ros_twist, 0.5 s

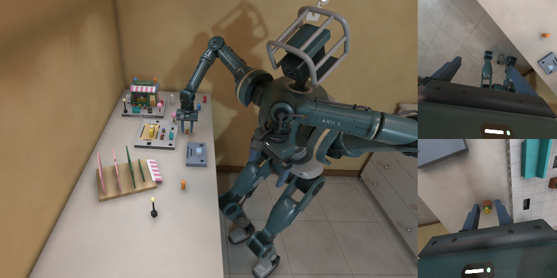R 265 -439 806, -1 0 -100, 85 -53 -1, 35. L 359 211 1110, 0 0 -100, 0 -100 0, 110. Base. Camera 822 569 1624, -46 -65 -60, -85 53 7

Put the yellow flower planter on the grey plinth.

right_twist: {linear: {x: 0.000, y: 0.000, z: -0.001}, angular: {x: 0.00, y: 0.00, z: 0.00}}
right_gripper: {position: 0.010}
left_twist: {linear: {x: 0.000, y: 0.000, z: 0.000}, angular: {x: 0.00, y: 0.00, z: 0.00}}
left_gripper: {position: 0.110}
cmd_vel: {linear: {x: 0.000, y: 0.000}, angular: {z: 0.000}}
